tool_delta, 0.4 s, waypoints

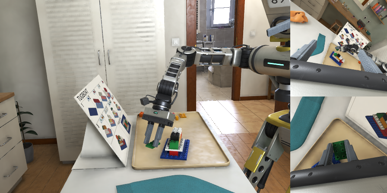R 3 397 834, -32 86 -39, -77 0 63, 31. L 355 48 660, -93 36 7, -9 -42 90, 110. Base. Camera 1263, -1 26 97, 100 5 0

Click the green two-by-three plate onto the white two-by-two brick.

R461478401519500468469 L500500500 B500500500
